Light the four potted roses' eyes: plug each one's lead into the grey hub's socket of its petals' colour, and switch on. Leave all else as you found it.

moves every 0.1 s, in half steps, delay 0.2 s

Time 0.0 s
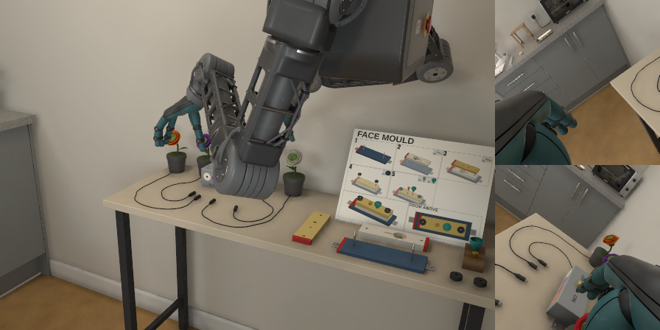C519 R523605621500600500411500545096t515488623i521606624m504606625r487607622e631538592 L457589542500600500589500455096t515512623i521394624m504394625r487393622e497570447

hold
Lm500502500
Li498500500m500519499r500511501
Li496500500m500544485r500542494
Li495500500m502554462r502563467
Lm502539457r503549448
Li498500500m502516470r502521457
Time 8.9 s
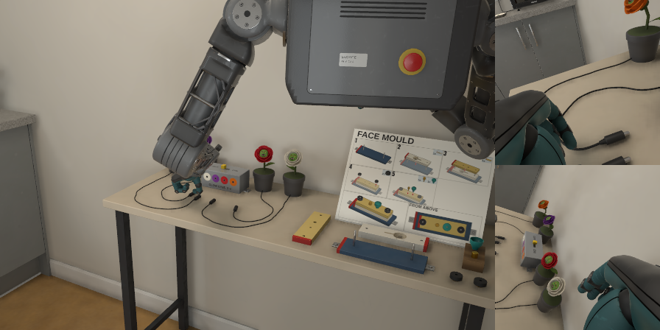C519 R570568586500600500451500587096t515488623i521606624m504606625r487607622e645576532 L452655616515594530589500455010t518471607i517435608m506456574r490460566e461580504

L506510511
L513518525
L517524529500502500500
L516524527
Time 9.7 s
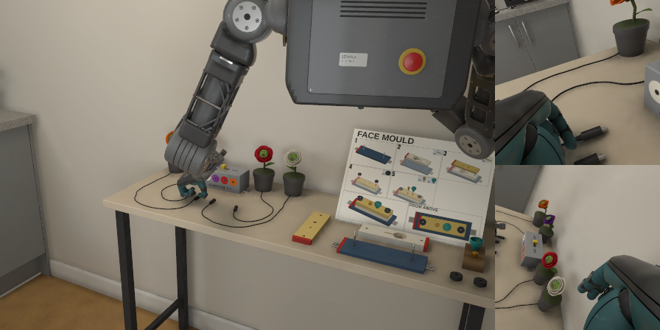C519 R570568586500600500451500587096t515488623i521606624m504606625r487607622e645575532 L456662623516594530589500454010t518471607i517435608m506456574r490460566e466583512

L501514499
hold
hold
Lt499495500i500505500
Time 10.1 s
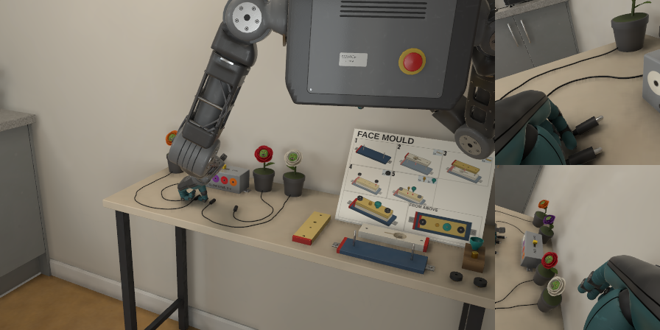C519 R570568586500600500451500587096t515488623i521606624m504606625r487607622e645575532 L456664623516594530589500454010t518471606i517435607m506456574r490460566e468583514

hold
hold
Lt500498500i501505500
hold
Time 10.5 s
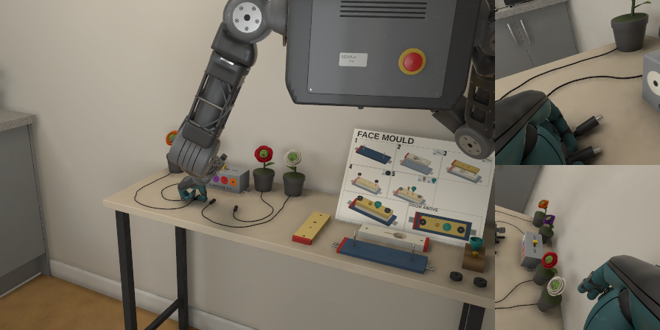C519 R570568586500600500451500587096t515488623i521606624m504606625r487607622e645575532 L456664624516594531589500454005t518467606i518438608m506457574r490460566e468583513

L500504497t500499500
Lt500498499i500504498
Lt501489494i502512493m500500498r500500497
L500502497t502481489i504519488m500500497
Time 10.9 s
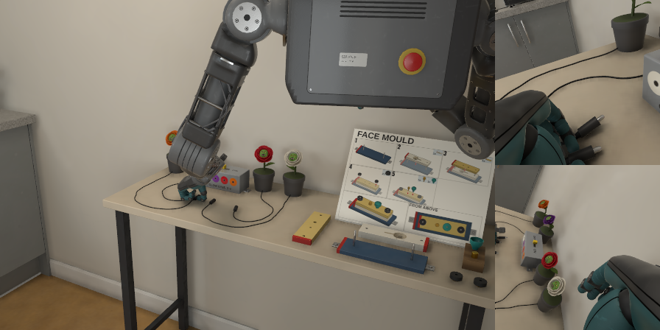C519 R570568586500600499451500587096t515488623i521606624m504606625r487607622e645575532 L456664623515594531589500454002t518466606i519441608m506457574r490460566e468583514

L500486497i504517489m500500497r500500497
L501468499t502484491i503515491m500500497r500500497
L511452502497500495500t502485492i503514492m500500497r500500497
L524448506494500489500t502487493i503513493m500500497r500500497e479490497
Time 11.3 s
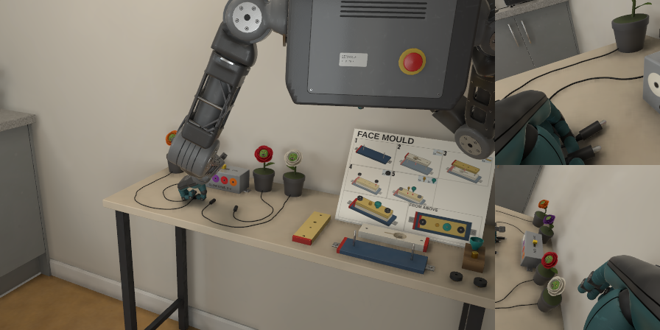C519 R570568586500600499451500587096t515488623i521606624m504606625r487607622e645575532 L456663623515594530589500454000t518464605i519444607m506457571r490460563e467583513

L540464509490500481500t501488494i502512494m500500497r500499497
L553486510486500474500t501490494i502511494m500500497r500499497
L559498512484500473500t501491495i502510495m500500497
L556500512484500475500t501492496i500508496m500500497r500499498
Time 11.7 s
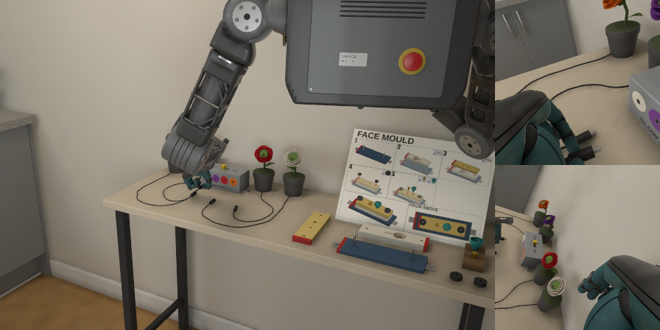C519 R570568586500600499451500587096t515488623i521606624m504606625r487607622e645575532 L462654624525593525589488455000t518464606i520443608m506456567r490459559e464582512

L553502510487500478500t501493496m500499498
L549504509491500484500i500507496r500499499
L543506506t501493497i501506497m500499499r500499499
L533508505t501494497
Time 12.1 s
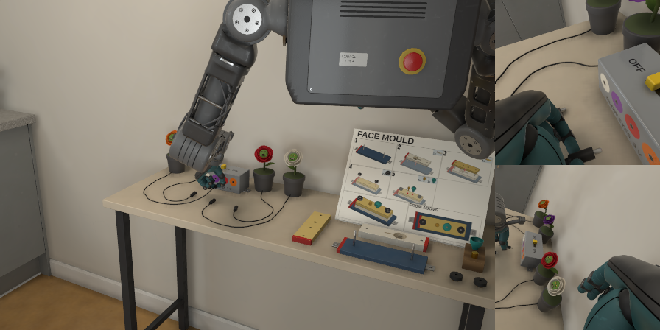C519 R570568586500600499451500587096t515488623i521606624m504606625r487607622e645575532 L476654626543589515584467458000t517465606i519444608m506456563r490458556e468583519

L519506503499502499500
hold
L499500499500500500500
L499500499
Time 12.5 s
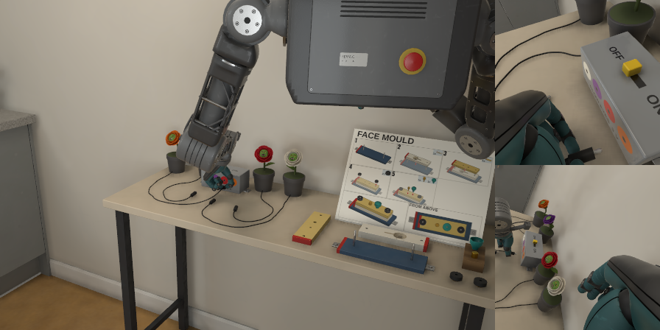C519 R570568586500600499451500587096t515488623i521606624m504606625r487607622e645575532 L481655627544589514584465457001t517465606i519444608m506455563r490457555e471583521

Li501505497
hold
L502500504500498500500
L511500515499492501500
L516500525497488500500i501506497
